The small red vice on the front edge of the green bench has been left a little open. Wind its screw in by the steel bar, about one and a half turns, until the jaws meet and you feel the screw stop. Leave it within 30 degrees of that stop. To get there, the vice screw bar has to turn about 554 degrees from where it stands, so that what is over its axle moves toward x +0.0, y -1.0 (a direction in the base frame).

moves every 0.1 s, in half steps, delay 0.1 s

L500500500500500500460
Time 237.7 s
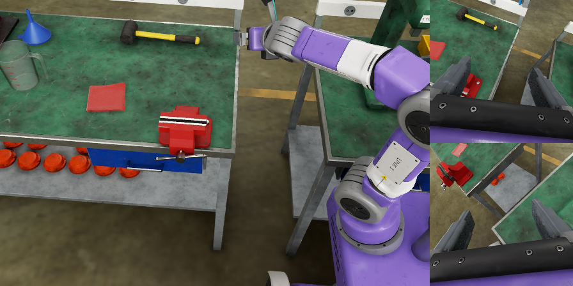C551 R635676462428558539559520578094e695603377 L527645455483556581598504517094e581599349

L492512492503500500460
L480530477506498500460
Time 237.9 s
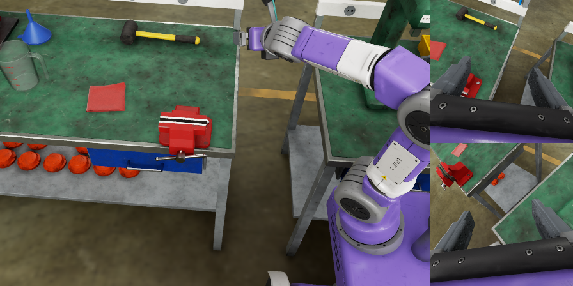C551 R635676462428558539559520578094e695603377 L526647454483555582598504517078e580599348

L467550462510498501460
L456564451513498501460
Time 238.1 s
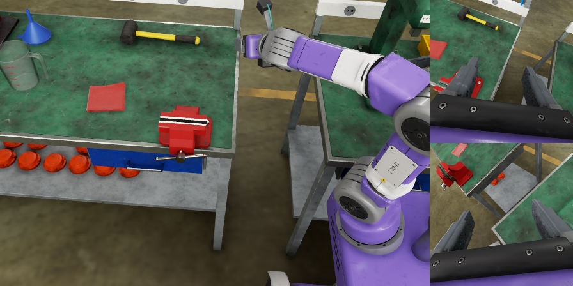C551 R635676462428558539559520578094e695603377 L523651451482552583598504518057e577600344

L452572446513498501460
L452574446513498501460e426538444
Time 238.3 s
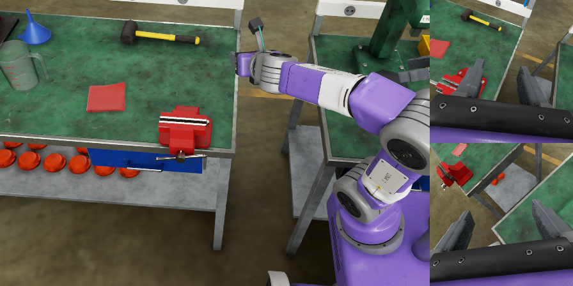C551 R635676462428558539559520578094e695603377 L518659445481548586598503519054e569604337

L450576448511498503460e428544445
L449576446513498504460e425558439
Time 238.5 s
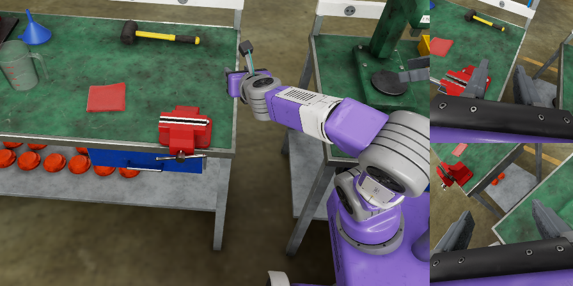C551 R635676462428558539559520578094e695603377 L513667439481544588598503520027e561608331

L448578445514498503500e425570436
L448580445513498501500e433570445
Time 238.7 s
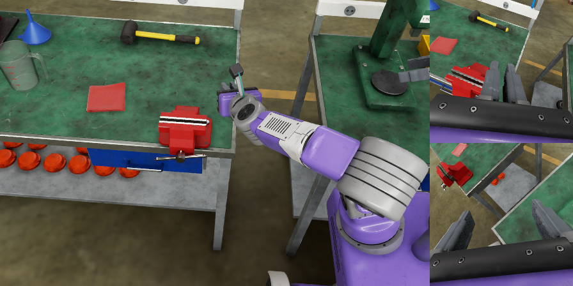C551 R635676462428558539559520578094e695603377 L507675434480538590598503521000e553616324

L449580446511496503500
L448578448511496503500
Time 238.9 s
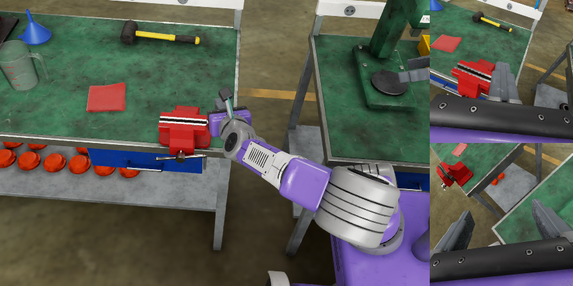C551 R635675462428558539559520578094e695603377 L502683428479534592598502522000e546624319

L446578449511498503500
L446580449513498501500
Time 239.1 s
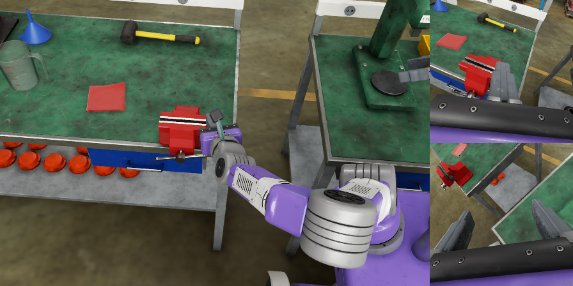C551 R635676462428558539559520578094e695603377 L496691422478529593597502523000e541631316

L446580452513496501500
L445580453513496501500
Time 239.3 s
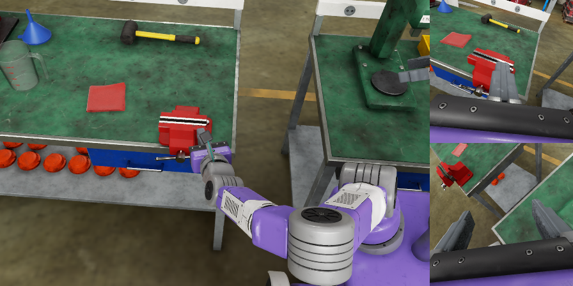C551 R635676462428558539559520578094e695603377 L489702416476522595597501524000e537640312

L443582460513498501500
L441584469513498501500
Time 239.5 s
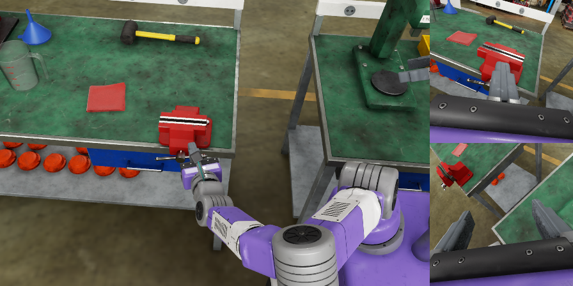C551 R635676462428558539559520578094e695603377 L483711412476517595597501525000e532650310

L446572486510498501500
L460550506507498501500e465558518
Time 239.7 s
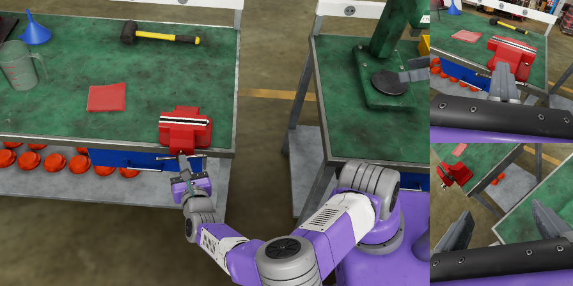C551 R635676462428558539559520578094e695603377 L478717411475514596597500525000e528659311

L476528516506498500500e475534517
L490512510
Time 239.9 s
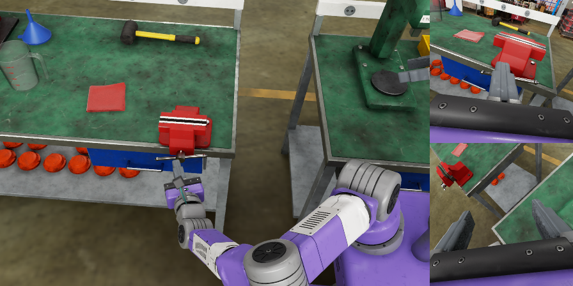C551 R635676462428558539559520578094e695603377 L475721413475512596597500525000e525663313

hold
hold
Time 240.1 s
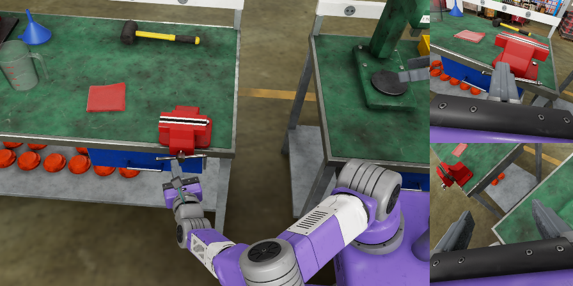C551 R635676462428558539559520578094e695603377 L475721413475512596597500526000e525664313

hold
hold
L517504523499504501500
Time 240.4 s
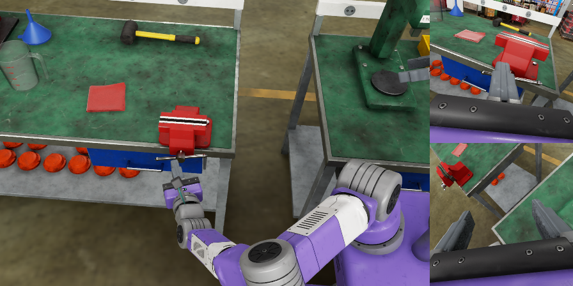C551 R635676462428558539559520578094e695603377 L475721413474512596597500526000e525664313

L534510545497508500500
L542516559496510499500
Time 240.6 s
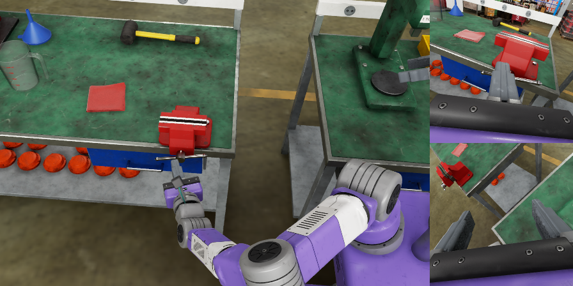C551 R635676462428558539559520578094e695603377 L479722418477513597597500523000e524665314

L545520562496512499500
L545524565497512500500
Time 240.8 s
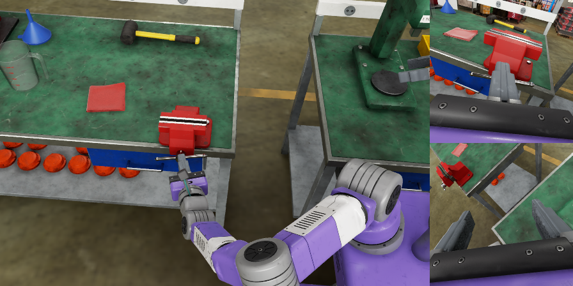C551 R635676462428558539559520578094e695603377 L482723423480514597598500520000e521668316

L542528559496512499500
L540536540493510499500
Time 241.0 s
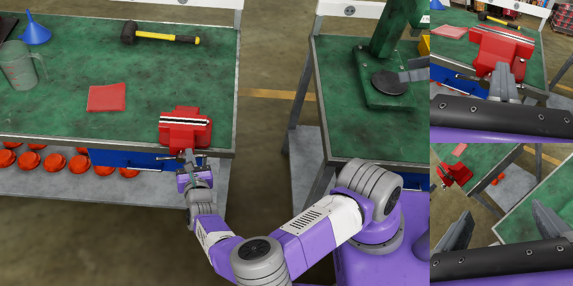C551 R635676462428558539559520578094e695603377 L487726430485515598599500516000e519672318

L534544517490508499500
L525550503487508499500
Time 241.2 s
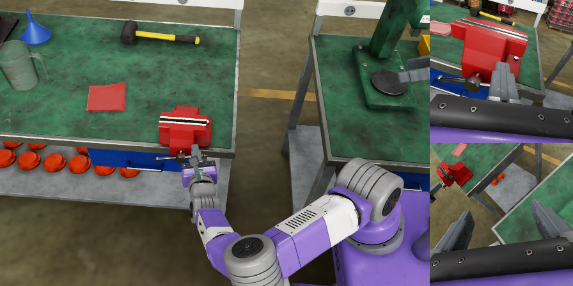C551 R635676462428558539559520578094e695603377 L492731433489519598599500512000e518675320

L518560501483506497500
L504576501480502497500e487518518
